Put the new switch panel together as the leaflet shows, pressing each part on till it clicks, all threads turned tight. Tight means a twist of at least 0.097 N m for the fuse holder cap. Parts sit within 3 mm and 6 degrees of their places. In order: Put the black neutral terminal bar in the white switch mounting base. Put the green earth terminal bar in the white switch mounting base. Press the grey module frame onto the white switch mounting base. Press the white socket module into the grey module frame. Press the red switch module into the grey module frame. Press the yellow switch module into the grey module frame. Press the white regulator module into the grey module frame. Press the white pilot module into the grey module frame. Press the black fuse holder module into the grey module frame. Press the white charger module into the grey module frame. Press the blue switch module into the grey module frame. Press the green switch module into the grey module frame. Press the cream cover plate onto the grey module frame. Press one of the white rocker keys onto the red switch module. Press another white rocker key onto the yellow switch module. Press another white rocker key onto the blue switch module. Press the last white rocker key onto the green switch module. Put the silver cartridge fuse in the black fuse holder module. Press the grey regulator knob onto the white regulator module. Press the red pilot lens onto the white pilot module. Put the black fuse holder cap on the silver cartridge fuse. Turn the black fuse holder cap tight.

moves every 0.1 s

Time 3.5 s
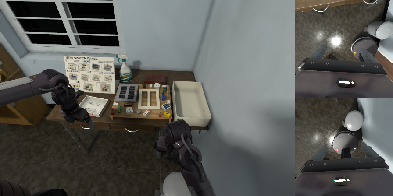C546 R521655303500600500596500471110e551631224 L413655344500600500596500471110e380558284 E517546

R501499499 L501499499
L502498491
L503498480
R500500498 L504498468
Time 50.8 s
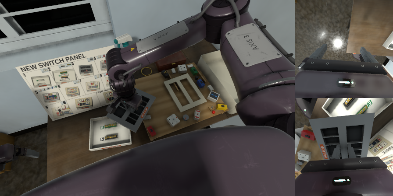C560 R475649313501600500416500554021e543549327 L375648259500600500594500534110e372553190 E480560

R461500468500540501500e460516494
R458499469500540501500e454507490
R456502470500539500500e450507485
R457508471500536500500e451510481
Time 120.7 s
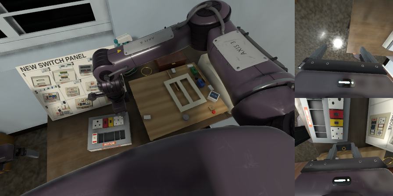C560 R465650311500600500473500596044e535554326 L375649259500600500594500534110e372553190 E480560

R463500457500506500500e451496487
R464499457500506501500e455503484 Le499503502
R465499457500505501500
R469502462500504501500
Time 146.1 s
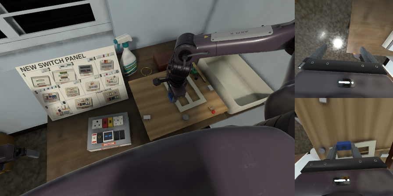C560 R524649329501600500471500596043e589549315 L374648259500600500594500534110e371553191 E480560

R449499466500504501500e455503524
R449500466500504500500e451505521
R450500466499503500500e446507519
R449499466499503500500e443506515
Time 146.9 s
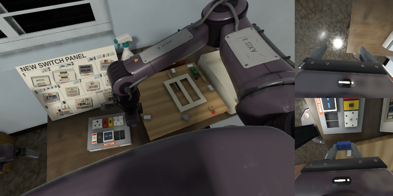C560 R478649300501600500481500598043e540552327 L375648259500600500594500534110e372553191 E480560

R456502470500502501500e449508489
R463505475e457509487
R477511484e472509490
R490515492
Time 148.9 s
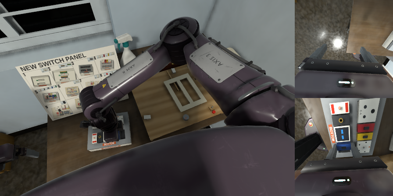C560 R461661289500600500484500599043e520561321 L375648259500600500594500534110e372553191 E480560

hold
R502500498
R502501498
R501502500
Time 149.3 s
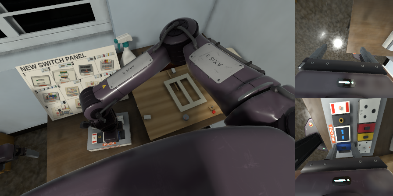C560 R461662288500600500484500599043e520561321 L375648259500600500594500534110e372553191 E480560

R501505500
R501508500
R501511500
R501514500
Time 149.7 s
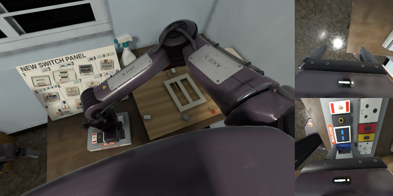C560 R461664289500600500484500599043e519563321 L375648260500600500594500534110e372553191 E480560

R501513500
hold
R501509500
R501504500
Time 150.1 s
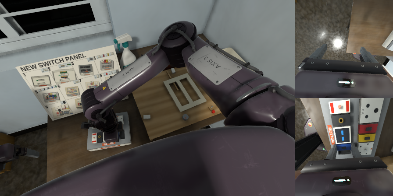C560 R461664289500600500484500599043e518563321 L374648260500600500594500534110e371553192 E480560

R501501500
hold
hold
hold
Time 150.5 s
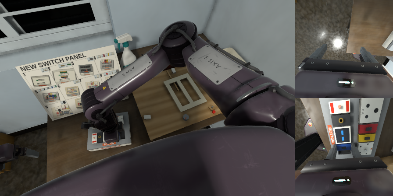C560 R461664289500600500484500599043e519563321 L375648259500600500594500534110e372553191 E480560

hold
R501500500500500500510
R501499500500500500507
hold
hold
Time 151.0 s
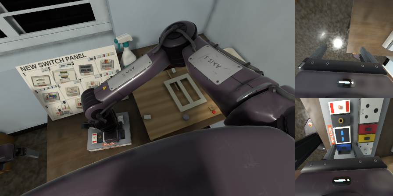C560 R461664289500600500484500599051e519563321 L375648259500600500594500534110e372553191 E480560

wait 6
R502500499
hold
hold
hold
R502488500
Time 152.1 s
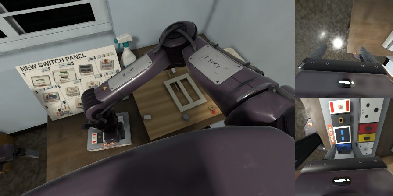C560 R462664288500600500484500599050e520563321 L375648259500600500594500534110e372553191 E480560

R504477502e504485504
R513475511e514480508
R526478521500499500500
R536487531
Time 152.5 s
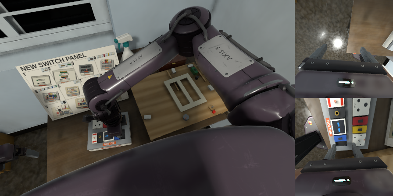C560 R467654294500600500483500599050e528555325 L375648259500600500594500534110e372553191 E480560

R543495537500498500500
R546499539500498500500
R546500539500498500500e550490503
R545500538500498500500e548488499
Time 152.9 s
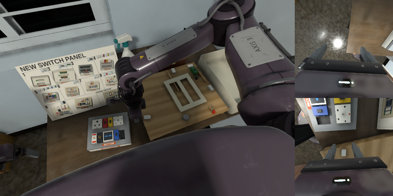C560 R486653310500600500480500598050e550551327 L375648259500600500594500534110e372553190 E480560

R545499539500497500500
R545500539500497500500
R545500539500498500500
R546500540501498499500
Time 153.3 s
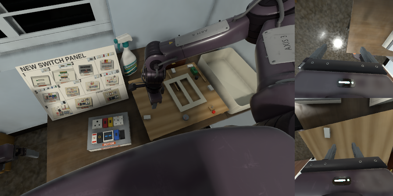C560 R506653328499600499476500597050e571548324 L374648259500600500594500534110e372553190 E480560

R546500540501497499500e529494489
R545499539500497500500e525493489
R545499539500497500500
R545500539500497500500
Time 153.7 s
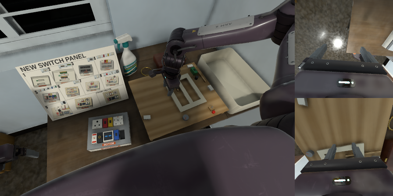C560 R526653346500600500472500596050e583546319 L374648259500600500594500534110e371553190 E480560

R545500539500498500500
R545499539501498500500e513505493
R545499538501498500500
R545500538500498499500
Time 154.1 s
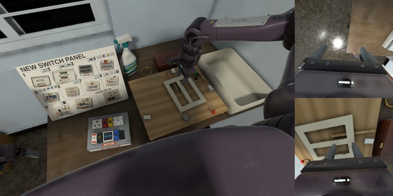C560 R546654363500600500469500595050e589547315 L374648259500600500594500534110e371553190 E480560

R543499538500498500500
R539499534501498500500e493507504
R534500529e492508506
R525502521e489508506
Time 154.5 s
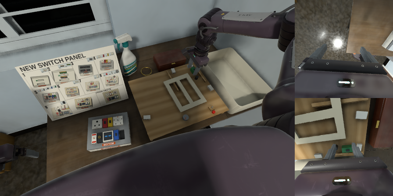C560 R563653379500600500466500594050e587549317 L374648259500600500594500534110e371553190 E480560

R516504513
R508503506
hold
R500499499500499500500
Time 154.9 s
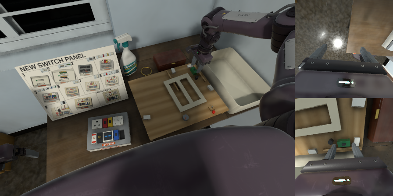C560 R567655383500600500466500594050e585551318 L374648259500600500594500534110e371553190 E480560

hold
hold
hold
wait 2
R499499498
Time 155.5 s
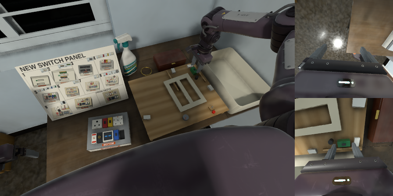C560 R567654383500600500465500594050e584551318 L374648259500600500594500534110e371553190 E480560

hold
hold
hold
R501501499
R500504499
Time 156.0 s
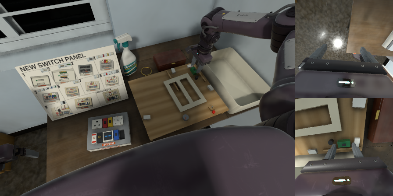C560 R567655383500600500465500594050e584551318 L374648259500600500594500534110e371553190 E480560

R500508499
R500510499
R500509499
R500506499
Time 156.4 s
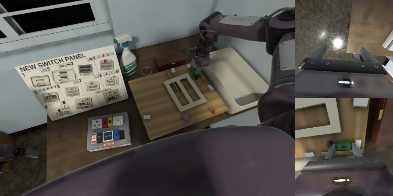C560 R567659383500600500465500594050e583553319 L374648259500600500594500534110e371553190 E480560

R501503499
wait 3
R500499499500500500460
R500499499500500500460
R500499498500500500460
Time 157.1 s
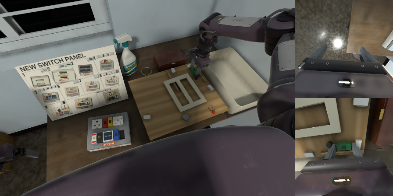C560 R567660383500600500465500594050e583554319 L374648259500600500594500534110e371553190 E480560

hold
R501499499501500500490
R501499499501500500490
R500499499500500500490
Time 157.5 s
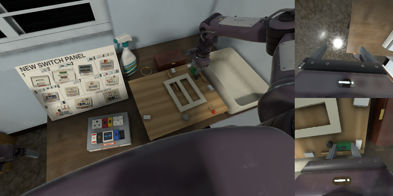C560 R567660383500600500465500594043e584553319 L374648259500600500594500534110e371553190 E480560

hold
hold
hold
hold
hold
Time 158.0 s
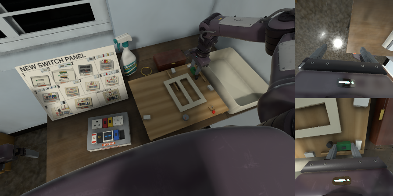C560 R567660383500600500465500594043e583554319 L374648259500600500594500534110e371553190 E480560

R498489497
R494479492
R482478481
R469484469500501500500
